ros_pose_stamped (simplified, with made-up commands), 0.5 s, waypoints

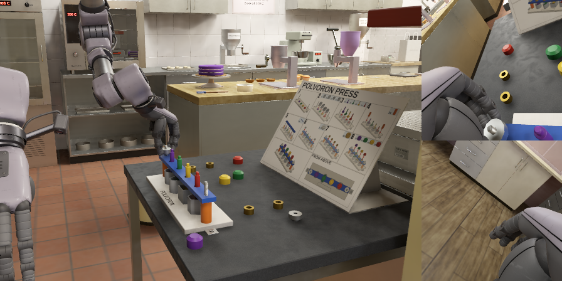R 620 59 124, 0 0 -100, 100 0 0, 96, tips 15 -12 123, 26 105 124, 5 106 125, -16 106 122, -40 102 103. L 96 394 92, 0 0 -100, 58 -81 0, 25, tips 14 -25 124, 22 -66 125, 5 -65 124, -12 -43 56, -28 -40 51. Base. Camera 1143 117 397, -90 35 -25, 36 93 0
right_pose: {position: {x: 0.6200, y: 0.0588, z: 0.1236}, orientation: {x: 0.707, y: 0.707, z: 0.000, w: 0.000}}
right_gripper: {position: 0.0960}
right_thumb: {thumb_x: 0.0150, thumb_y: -0.0120, thumb_z: 0.1231}
right_index: {index_x: 0.0259, index_y: 0.1054, index_z: 0.1244}
right_middle: {middle_x: 0.0050, middle_y: 0.1063, middle_z: 0.1253}
right_ring: {ring_x: -0.0161, ring_y: 0.1062, ring_z: 0.1217}
right_little: {little_x: -0.0397, little_y: 0.1020, little_z: 0.1032}
left_pose: {position: {x: 0.0960, y: 0.3943, z: 0.0917}, orientation: {x: -0.953, y: -0.304, z: -0.002, w: 0.001}}
left_gripper: {position: 0.0249}
left_thumb: {thumb_x: 0.0143, thumb_y: -0.0252, thumb_z: 0.1243}
left_index: {index_x: 0.0221, index_y: -0.0655, index_z: 0.1248}
left_middle: {middle_x: 0.0050, middle_y: -0.0646, middle_z: 0.1244}
left_ring: {ring_x: -0.0118, ring_y: -0.0431, ring_z: 0.0556}
left_little: {little_x: -0.0278, little_y: -0.0405, little_z: 0.0508}
base: {forward: 0.0000, left: 0.0000, turn_left: 0.000}

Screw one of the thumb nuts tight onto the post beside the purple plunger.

right_pose: {position: {x: 0.6199, y: 0.0588, z: 0.1236}, orientation: {x: 0.707, y: 0.707, z: 0.000, w: 0.000}}
left_pose: {position: {x: 0.0908, y: 0.4028, z: 0.0902}, orientation: {x: -0.953, y: -0.304, z: -0.001, w: 0.001}}
left_gripper: {position: 0.0485}
left_thumb: {thumb_x: 0.0151, thumb_y: -0.0117, thumb_z: 0.1239}
left_index: {index_x: 0.0233, index_y: -0.0785, index_z: 0.1258}
left_middle: {middle_x: 0.0050, middle_y: -0.0781, middle_z: 0.1254}
left_ring: {ring_x: -0.0118, ring_y: -0.0401, ring_z: 0.0616}
left_little: {little_x: -0.0268, little_y: -0.0375, little_z: 0.0558}
